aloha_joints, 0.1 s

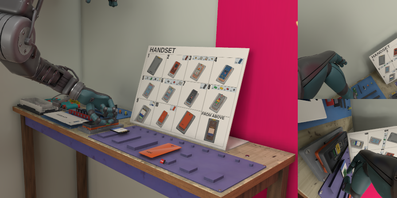R joints -31 13 -39 105 -70 -81 41, 230 -212 34, -3 -75 -66, 100 -2 -2, 2, tips 17 34 107, 18 58 108, 6 44 67, -10 41 60. L joints 102 19 -88 134 68 -101 112, 340 -21 445, 0 0 -100, -100 0 0, 96, tips 15 12 123, 21 -106 124, 4 -106 125, -13 -107 122. Torso joints 561. Base. Camera -343 -997 296, 68 71 -18, 73 -69 2
[1.774, 0.340, -1.543, 2.330, 1.180, -1.765, 1.946, 1.00, 0.015, 0.012, 0.123, 0.021, -0.106, 0.124, 0.004, -0.106, 0.125, -0.013, -0.107, 0.122, -0.546, 0.219, -0.683, 1.833, -1.223, -1.409, 0.711, 0.02, 0.017, 0.034, 0.107, 0.018, 0.058, 0.108, 0.006, 0.044, 0.067, -0.010, 0.041, 0.060, 0.561, 0.000, 0.000, 0.000]

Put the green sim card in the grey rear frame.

[1.774, 0.341, -1.542, 2.330, 1.181, -1.765, 1.945, 1.00, 0.015, 0.012, 0.123, 0.021, -0.106, 0.124, 0.004, -0.106, 0.125, -0.013, -0.107, 0.122, -0.496, 0.200, -0.748, 1.798, -1.212, -1.470, 0.700, 0.00, 0.018, 0.037, 0.105, 0.019, 0.054, 0.106, 0.006, 0.044, 0.068, -0.010, 0.041, 0.060, 0.561, 0.000, 0.000, 0.000]
